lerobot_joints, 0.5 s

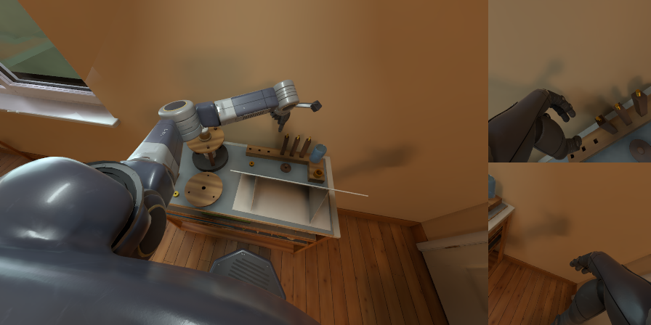R joints 86 57 -37 83 61 -95 -30, 392 -573 300, 0 0 -100, 100 0 0, 96, tips 15 -12 123, 21 106 124, 4 106 125, -13 107 122, -28 104 102. L joints 19 77 -81 68 43 -75 62, 652 91 241, -1 0 -100, -98 -19 1, 32, tips 15 -23 124, 24 -71 125, 6 -70 125, -10 -40 66, -22 -39 59. Torso joints 654. Base. Head 23 55. Camera 100 26 724, 53 23 -82, 39 -92 0
{"right_j1.pos": 85.9, "right_j2.pos": 57.2, "right_j3.pos": -37.0, "right_j4.pos": 82.6, "right_j5.pos": 60.8, "right_j6.pos": -95.4, "right_j7.pos": -29.8, "right_grip.pos": 100, "right_thumb_x.pos": 15.0, "right_thumb_y.pos": -12.0, "right_thumb_z.pos": 123.1, "right_index_x.pos": 21.1, "right_index_y.pos": 105.6, "right_index_z.pos": 124.2, "right_middle_x.pos": 3.9, "right_middle_y.pos": 106.3, "right_middle_z.pos": 125.3, "right_ring_x.pos": -12.5, "right_ring_y.pos": 106.7, "right_ring_z.pos": 121.6, "right_little_x.pos": -28.1, "right_little_y.pos": 104.4, "right_little_z.pos": 102.2, "left_j1.pos": 18.6, "left_j2.pos": 77.3, "left_j3.pos": -80.8, "left_j4.pos": 68.2, "left_j5.pos": 42.8, "left_j6.pos": -74.9, "left_j7.pos": 62.3, "left_grip.pos": 33, "left_thumb_x.pos": 15.1, "left_thumb_y.pos": -23.5, "left_thumb_z.pos": 124.4, "left_index_x.pos": 23.5, "left_index_y.pos": -70.6, "left_index_z.pos": 125.2, "left_middle_x.pos": 6.3, "left_middle_y.pos": -70.2, "left_middle_z.pos": 125.4, "left_ring_x.pos": -9.8, "left_ring_y.pos": -40.2, "left_ring_z.pos": 65.8, "left_little_x.pos": -21.5, "left_little_y.pos": -39.2, "left_little_z.pos": 59.1, "t1.pos": 653.8, "forward.pos": 0.0, "left.pos": 0.0, "turn_left.pos": 0.0, "pan.pos": 23.1, "tilt.pos": 54.9}

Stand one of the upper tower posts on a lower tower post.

{"right_j1.pos": 85.9, "right_j2.pos": 57.1, "right_j3.pos": -37.0, "right_j4.pos": 82.7, "right_j5.pos": 60.9, "right_j6.pos": -95.5, "right_j7.pos": -29.7, "right_grip.pos": 100, "right_thumb_x.pos": 14.9, "right_thumb_y.pos": -12.0, "right_thumb_z.pos": 123.1, "right_index_x.pos": 21.1, "right_index_y.pos": 105.6, "right_index_z.pos": 124.3, "right_middle_x.pos": 3.9, "right_middle_y.pos": 106.3, "right_middle_z.pos": 125.3, "right_ring_x.pos": -12.6, "right_ring_y.pos": 106.7, "right_ring_z.pos": 121.6, "right_little_x.pos": -28.2, "right_little_y.pos": 104.3, "right_little_z.pos": 102.2, "left_j1.pos": 10.1, "left_j2.pos": 77.0, "left_j3.pos": -80.5, "left_j4.pos": 58.8, "left_j5.pos": 41.2, "left_j6.pos": -72.9, "left_j7.pos": 64.0, "left_grip.pos": 33, "left_thumb_x.pos": 14.9, "left_thumb_y.pos": -23.3, "left_thumb_z.pos": 124.6, "left_index_x.pos": 23.5, "left_index_y.pos": -71.1, "left_index_z.pos": 125.5, "left_middle_x.pos": 6.3, "left_middle_y.pos": -70.5, "left_middle_z.pos": 124.7, "left_ring_x.pos": -9.8, "left_ring_y.pos": -40.8, "left_ring_z.pos": 65.7, "left_little_x.pos": -21.4, "left_little_y.pos": -39.1, "left_little_z.pos": 59.1, "t1.pos": 653.7, "forward.pos": 0.0, "left.pos": 0.0, "turn_left.pos": 0.0, "pan.pos": 23.1, "tilt.pos": 54.9}
